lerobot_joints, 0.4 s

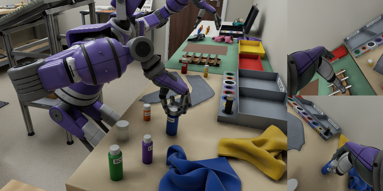R joints 132 102 -82 137 -97 68 -152, 399 -331 87, 0 -1 -100, 99 17 0, 19, tips 15 30 124, 24 63 125, 7 65 125, -10 41 62. L joints 123 77 -47 113 85 -98 33, 466 348 226, 0 0 -100, -100 0 0, 96, tips 15 12 123, 21 -106 124, 4 -106 125, -12 -107 122. Torso joints 295. Base. Camera 473 -967 455, -23 86 -45, 97 26 0
{"right_j1.pos": 132.0, "right_j2.pos": 101.5, "right_j3.pos": -82.2, "right_j4.pos": 136.6, "right_j5.pos": -96.9, "right_j6.pos": 68.2, "right_j7.pos": -152.4, "right_grip.pos": 20, "right_thumb_x.pos": 15.2, "right_thumb_y.pos": 30.1, "right_thumb_z.pos": 124.2, "right_index_x.pos": 24.3, "right_index_y.pos": 63.2, "right_index_z.pos": 125.4, "right_middle_x.pos": 6.5, "right_middle_y.pos": 65.0, "right_middle_z.pos": 125.3, "right_ring_x.pos": -9.9, "right_ring_y.pos": 40.6, "right_ring_z.pos": 62.5, "left_j1.pos": 123.1, "left_j2.pos": 77.3, "left_j3.pos": -47.0, "left_j4.pos": 113.3, "left_j5.pos": 84.7, "left_j6.pos": -97.7, "left_j7.pos": 32.6, "left_grip.pos": 100, "left_thumb_x.pos": 15.1, "left_thumb_y.pos": 12.1, "left_thumb_z.pos": 123.1, "left_index_x.pos": 21.1, "left_index_y.pos": -105.7, "left_index_z.pos": 124.2, "left_middle_x.pos": 4.0, "left_middle_y.pos": -106.2, "left_middle_z.pos": 125.3, "left_ring_x.pos": -12.5, "left_ring_y.pos": -106.9, "left_ring_z.pos": 121.5, "t1.pos": 294.8, "forward.pos": 0.0, "left.pos": 0.0, "turn_left.pos": 0.0}

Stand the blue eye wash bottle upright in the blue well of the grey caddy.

{"right_j1.pos": 132.1, "right_j2.pos": 101.4, "right_j3.pos": -81.8, "right_j4.pos": 136.4, "right_j5.pos": -96.5, "right_j6.pos": 68.7, "right_j7.pos": -152.4, "right_grip.pos": 4, "right_thumb_x.pos": 16.7, "right_thumb_y.pos": 42.5, "right_thumb_z.pos": 120.6, "right_index_x.pos": 22.3, "right_index_y.pos": 56.2, "right_index_z.pos": 123.4, "right_middle_x.pos": 6.3, "right_middle_y.pos": 57.9, "right_middle_z.pos": 122.3, "right_ring_x.pos": -9.9, "right_ring_y.pos": 41.6, "right_ring_z.pos": 57.4, "left_j1.pos": 123.1, "left_j2.pos": 77.3, "left_j3.pos": -47.0, "left_j4.pos": 113.2, "left_j5.pos": 84.7, "left_j6.pos": -97.7, "left_j7.pos": 32.6, "left_grip.pos": 100, "left_thumb_x.pos": 15.1, "left_thumb_y.pos": 12.1, "left_thumb_z.pos": 123.1, "left_index_x.pos": 21.1, "left_index_y.pos": -105.7, "left_index_z.pos": 124.2, "left_middle_x.pos": 4.0, "left_middle_y.pos": -106.2, "left_middle_z.pos": 125.3, "left_ring_x.pos": -12.5, "left_ring_y.pos": -106.9, "left_ring_z.pos": 121.5, "t1.pos": 294.8, "forward.pos": -0.1, "left.pos": -0.2, "turn_left.pos": 0.0}
